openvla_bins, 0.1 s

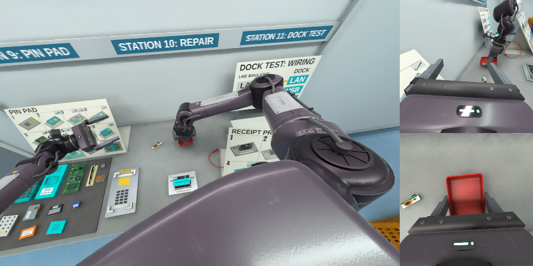R -89 19 768, -11 17 98, 97 -21 15, 79. L -397 -24 590, 81 -45 39, 55 81 -20, 110. Base. Camera 689, 0 -56 -83

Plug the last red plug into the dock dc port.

127 129 130 128 129 129 168 128 128 128 128 128 128 255 128 128 128
